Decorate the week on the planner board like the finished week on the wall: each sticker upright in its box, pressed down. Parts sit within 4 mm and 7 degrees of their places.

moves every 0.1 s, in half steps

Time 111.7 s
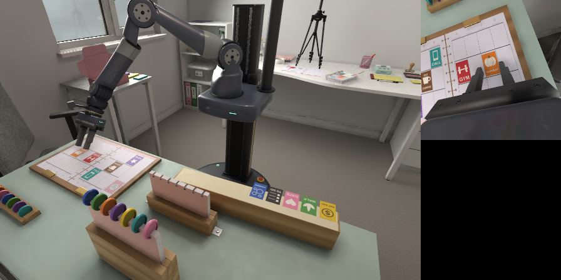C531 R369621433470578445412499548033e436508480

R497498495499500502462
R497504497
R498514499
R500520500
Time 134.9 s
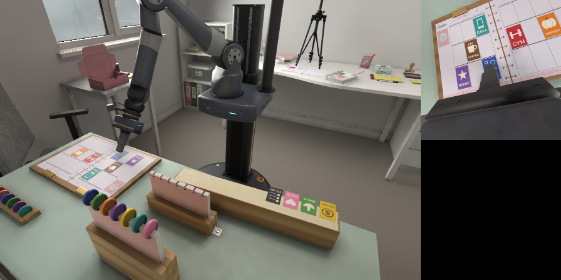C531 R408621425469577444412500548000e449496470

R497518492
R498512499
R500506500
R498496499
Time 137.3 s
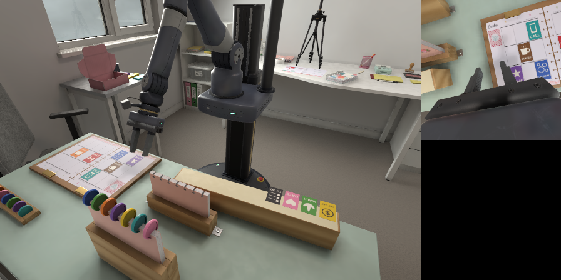C531 R439606400475584453409496542042e475481458

R585476452503498505500
R586480453503498505500
R585480455500498506500
R588482457500498506500
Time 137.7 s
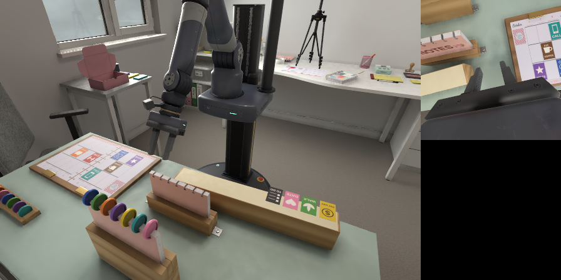C531 R458601389472584454409491540042e489478453

R589484458498498506500
R592488461496498505500
R594490462496498505500
R595490464495498503500
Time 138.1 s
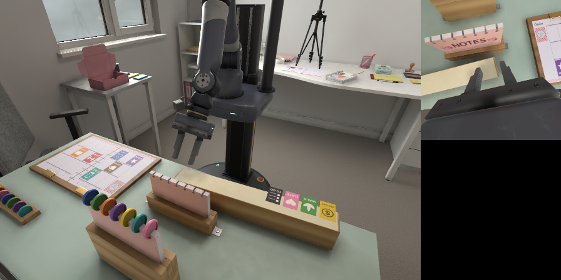C531 R478599380469582452409488540042e502477450

R598492466495498503500
R596496469493498502500
R597498474492498501500
R600498473490500502500
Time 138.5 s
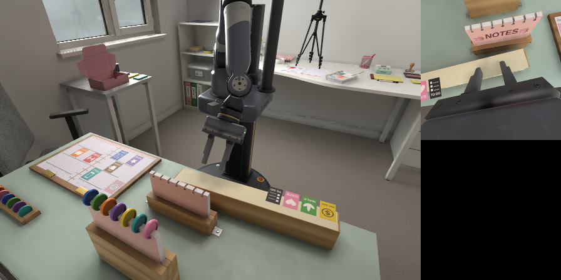C531 R500598374468579447409489539042e515478447

R600502476490500502500
R602506477490498499500
R599508478487498497500
R596512478484498497500
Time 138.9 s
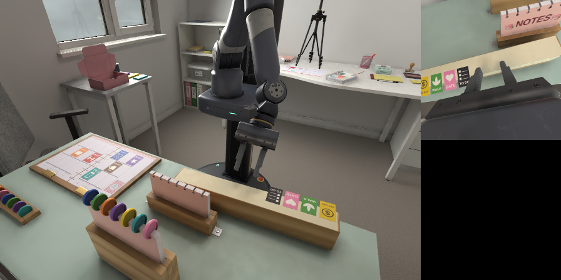C531 R522600368468574440409493540042e529482444

R596514475484498497500
R579514479484498497500
R554512484487500497500
R535508488491500498500
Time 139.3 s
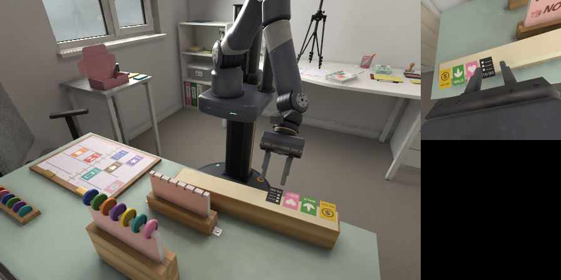C531 R538603363470568433408499540042e540489441

R518504492496498499500
R508502497497498497500
R504500498498500499500
hold
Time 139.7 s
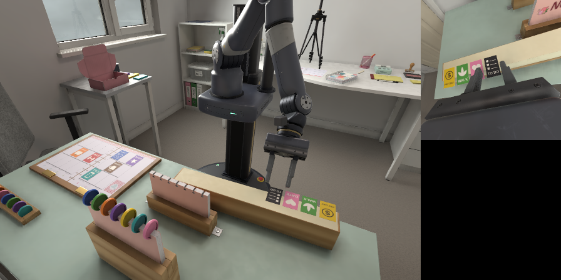C531 R540604362470567432408500540042e542491440

R499500502
hold
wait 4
R497498503
hold
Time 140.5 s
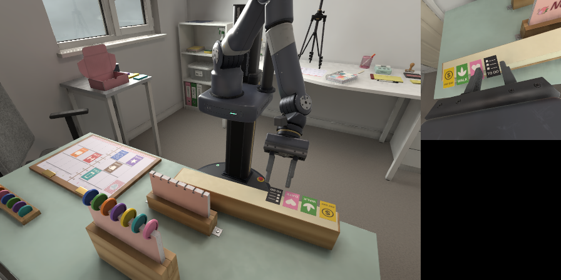C531 R540604362470567432408500539042e542491440

hold
hold
R499508502
R499518502
R499522502
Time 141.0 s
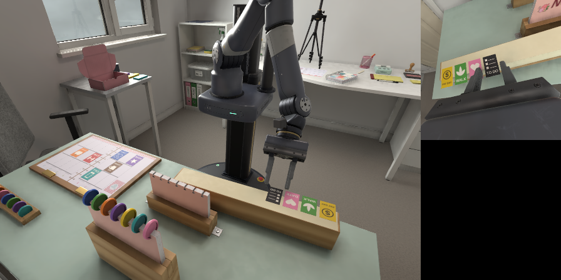C531 R540606362470567432408500539042e542492439

R499520502
R499512502
hold
R499498502
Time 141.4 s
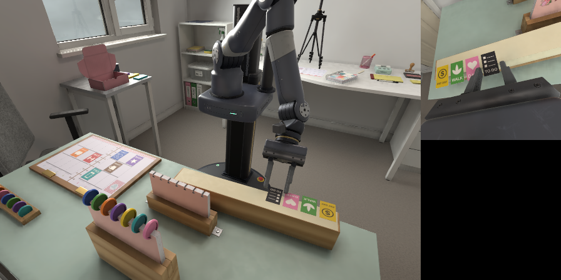C531 R540609362470567432408500539042e543494437

hold
hold
R500504500
R500508500
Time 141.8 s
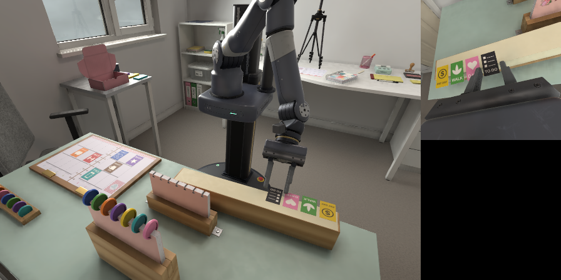C531 R540609362470567432408500540042e543495437

R500508500
R500506503
hold
hold
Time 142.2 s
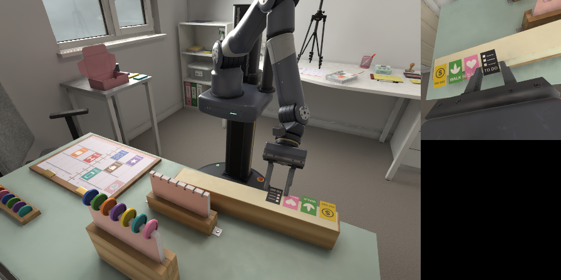C531 R540611362470567432408500539042e543496436

hold
R499498502500500500484
hold
hold
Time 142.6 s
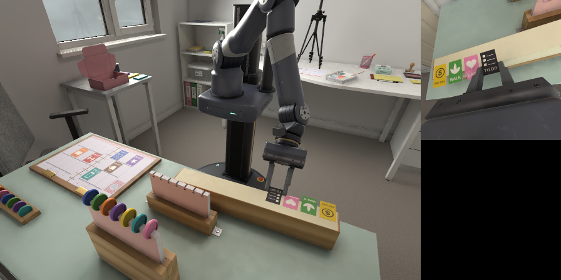C531 R540611362470567432408500540035e543496436

R499498502
hold
R499498502498500499500
hold
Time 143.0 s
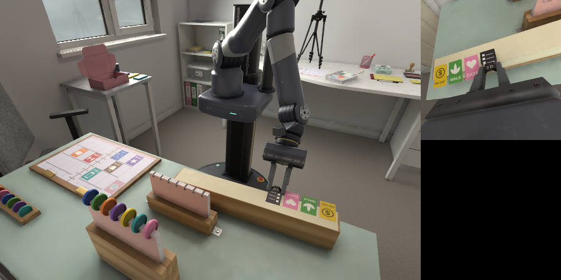C531 R540611362471567431408500539026e543496436

R499498502497502500500
R499496502
R499492502500500500500
R499484502503498500500
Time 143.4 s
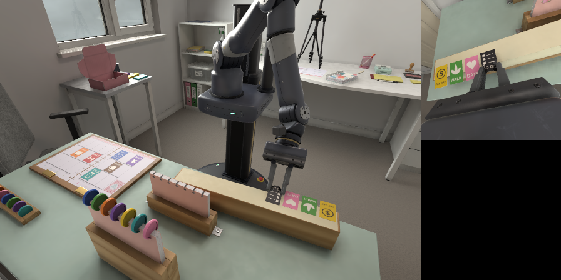C531 R540610362470566431408500540026e543495437

R499474502
R499464502500500500500
R500460503
R500464503
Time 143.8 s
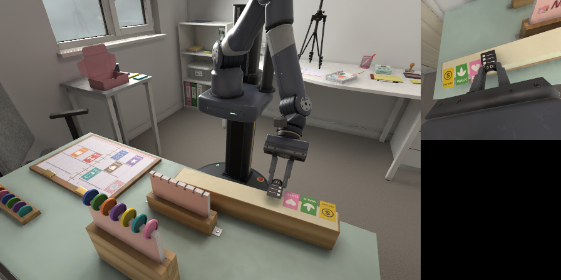C531 R540603362470567431408500540026e542490440

R499474502
R499484502
hold
hold
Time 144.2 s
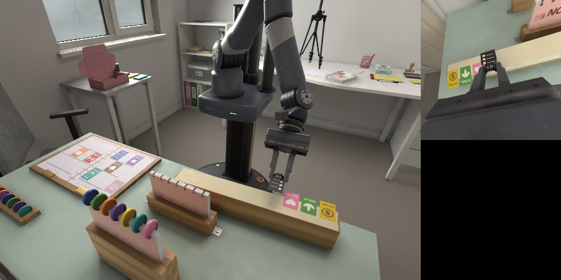C531 R540600362470567432408500540026e541488442

hold
R477486496503502500500
R453472490503504500500
R429462484503506500500
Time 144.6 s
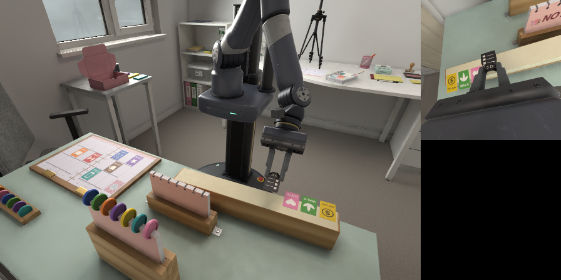C531 R535597361469567433409499541026e537486443

R412458479503506500500
R405458475500506500500
R401460477498506499500
R399466479
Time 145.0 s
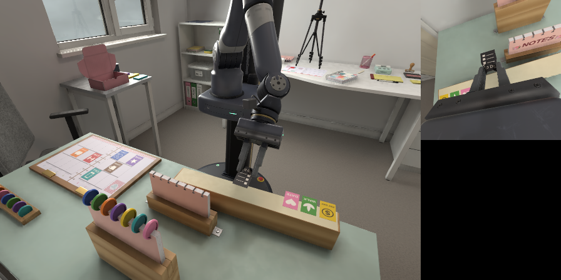C531 R515588356467568435411499545026e525481444

R398470483499504502500
R396478489499506502500
R395482493499504502500
R392486499499502502500
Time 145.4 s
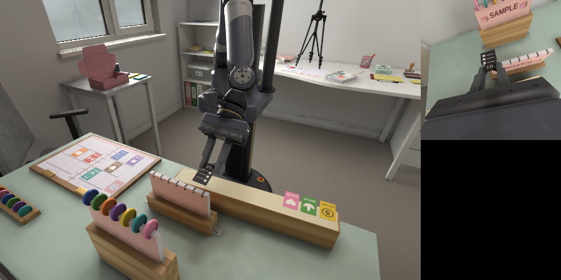C531 R493584353465568436412499548026e514479445

R391488503499504502500
R393496510502504501500
R393502516
R397508521502502501500
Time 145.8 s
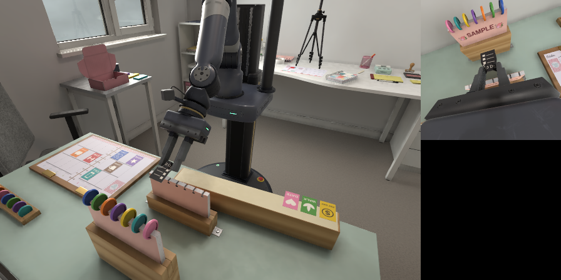C531 R469583354463568437413498549026e502480446

R400514527504500501500
R402522534506500500500
R405528539506500500500
R411534544506500500500
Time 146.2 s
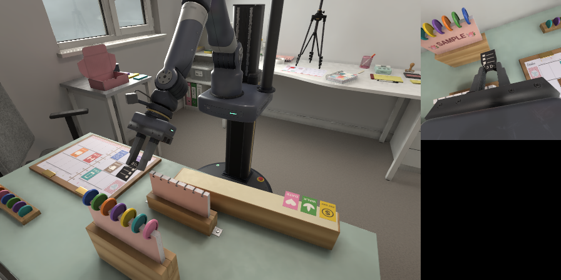C531 R447588361463570439413496549026e490482447

R414540550507500498500
R424544553507498495500
R431546554507498495500
R437552557507498495500
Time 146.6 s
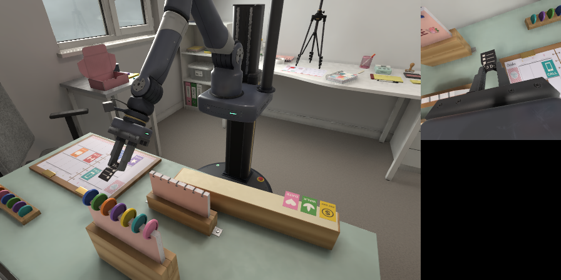C531 R429598372466574443412496548026e478487448

R440558559505500494500
R442564563504500495500
R448564563504500495500
R458554554501500496500
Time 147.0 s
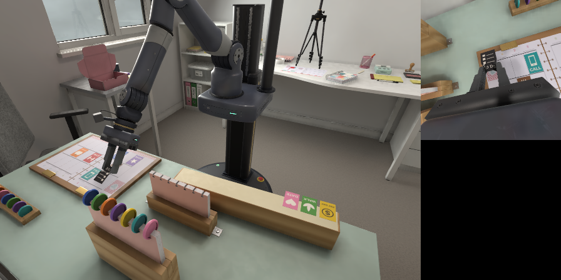C531 R417612385469578445412498547026e465494450

R469542539500500497500
R480526525501502498500
R490514515
R495508509
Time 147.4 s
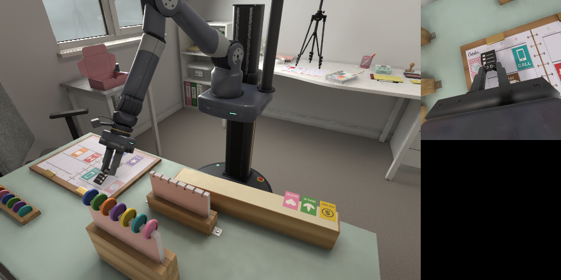C531 R412619391470579446412499548026e459499451

R498502506
hold
R500498503
hold
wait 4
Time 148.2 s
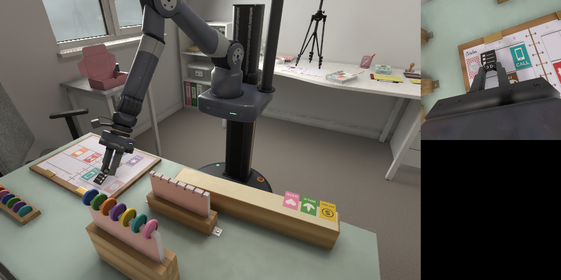C531 R411619392470579446412499548026e459499452

R503500500
hold
hold
hold
R504508501497500500500
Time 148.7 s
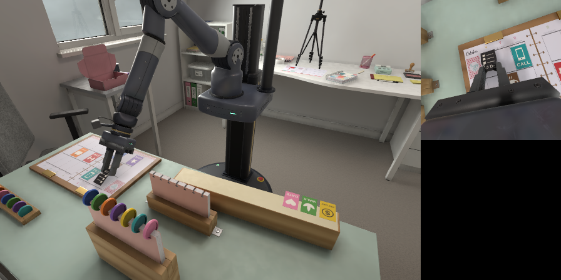C531 R411619392470579446412499548026e459499451

R507518501
R504516501497500500500
R502508501
R500500503499500502500
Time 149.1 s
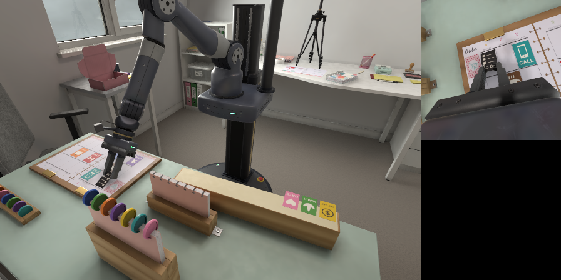C531 R412623392470578445412500548026e457502450

hold
hold
hold
R500498500500500500516
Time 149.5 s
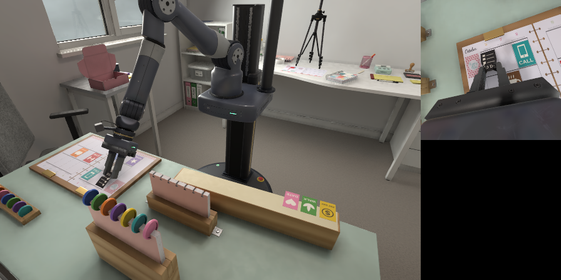C531 R412622392470577444412500548026e458502450

hold
hold
hold
R502496501
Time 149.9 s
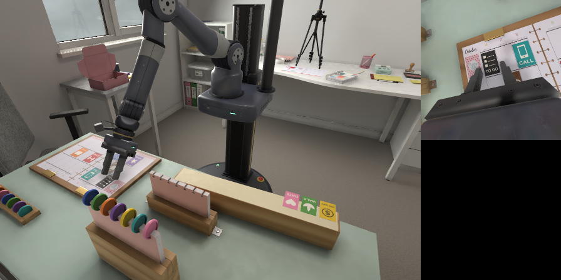C531 R412622392470577444412500548042e458502450

R502490501
R500490503
R500494503
hold
hold
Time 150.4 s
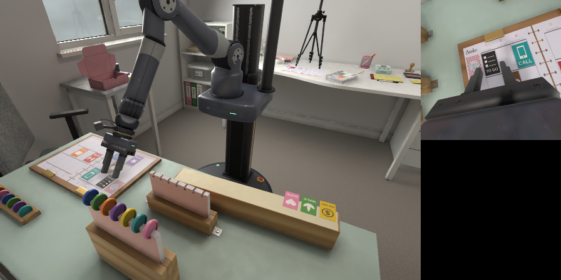C531 R412621392470577444412500548042e458501451

R498496499500500500460
R497494497500500500460
R497496497499500502461
R497502497
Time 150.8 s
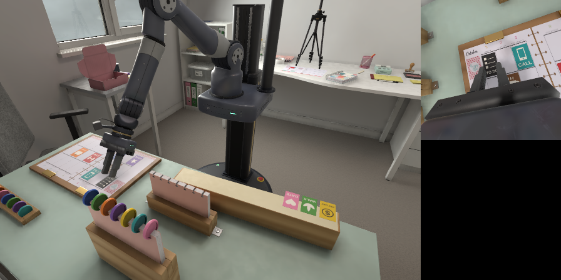C531 R411621391469577444412499548021e458500451

R498514499
R500520500
R502514501
R500506500
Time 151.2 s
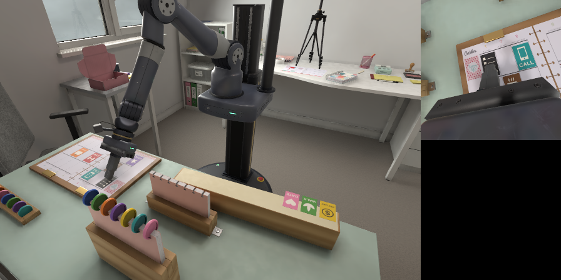C531 R411623391469577444412499548000e457503450

R500498500
R498490496
R493488486
R489494480
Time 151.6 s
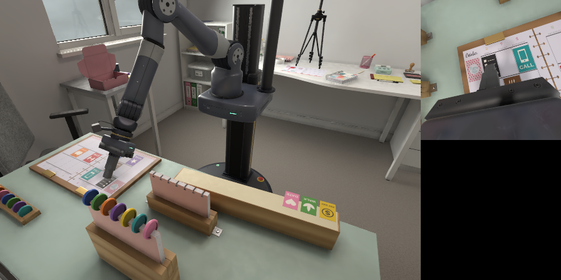C531 R410622389469577444412499548000e458502450

R490508484
R495516493
R500510500
R500506500
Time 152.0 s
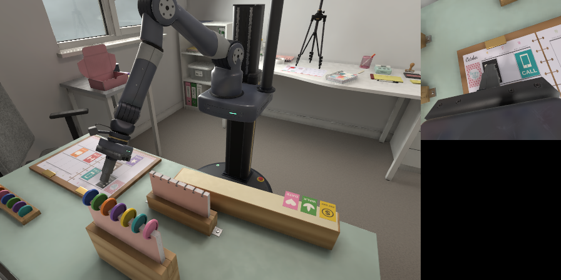C531 R409623387469577444412499548000e457504448

R498498499
R497488497
R491486486
R489494480
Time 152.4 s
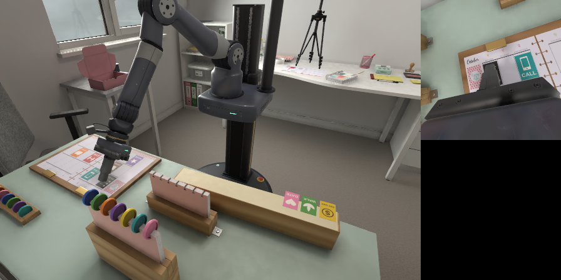C531 R408621385469577444412499548000e457504448

R492508485
R497514492
R500510497
R500506500
